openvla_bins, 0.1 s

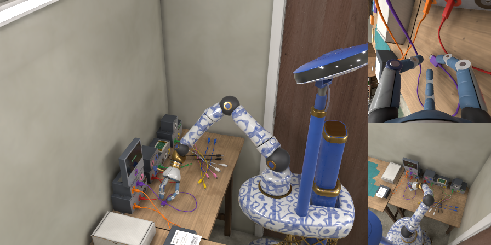R -96 363 1871, -34 92 -18, 36 31 88, 32, tips 0 -24 147, 21 12 147, -21 12 147. Base. Camera 2189, -4 -84 -54

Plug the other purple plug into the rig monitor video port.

127 133 129 128 126 127 56 128 128 128 128 128 128 128 128 128 128 128 128
